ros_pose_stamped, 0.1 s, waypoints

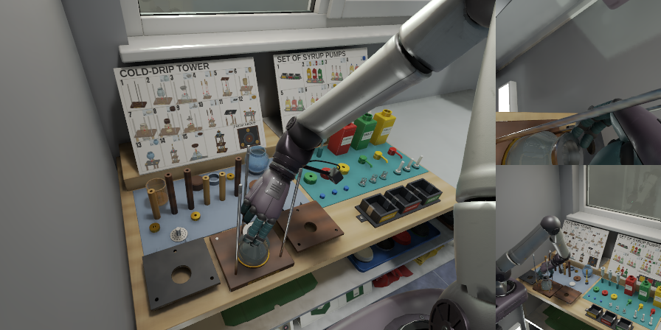R 410 35 906, 17 30 -94, -74 67 8, 43, tips 15 17 124, 23 78 125, 6 73 125, -10 40 58, -21 38 55. Base. Camera 93 226 1383, 69 -36 -63, -41 -91 6
pose: {position: {x: 0.4101, y: 0.0351, z: 0.9061}, orientation: {x: -0.391, y: 0.904, z: 0.104, w: 0.139}}
gripper: {position: 0.0428}
thumb: {thumb_x: 0.0151, thumb_y: 0.0173, thumb_z: 0.1239}
index: {index_x: 0.0234, index_y: 0.0775, index_z: 0.1251}
middle: {middle_x: 0.0060, middle_y: 0.0727, middle_z: 0.1250}
ring: {ring_x: -0.0095, ring_y: 0.0404, ring_z: 0.0580}
little: {little_x: -0.0212, little_y: 0.0376, little_z: 0.0546}
base: {forward: 0.0000, left: 0.0000, turn_left: 0.000}

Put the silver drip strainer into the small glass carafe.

pose: {position: {x: 0.4100, y: 0.0351, z: 0.8975}, orientation: {x: -0.391, y: 0.904, z: 0.104, w: 0.139}}
gripper: {position: 0.0278}
thumb: {thumb_x: 0.0159, thumb_y: 0.0267, thumb_z: 0.1226}
index: {index_x: 0.0227, index_y: 0.0720, index_z: 0.1243}
middle: {middle_x: 0.0060, middle_y: 0.0700, middle_z: 0.1243}
ring: {ring_x: -0.0097, ring_y: 0.0406, ring_z: 0.0576}
little: {little_x: -0.0201, little_y: 0.0384, little_z: 0.0546}
base: {forward: -0.0005, left: -0.0004, turn_left: 0.000}
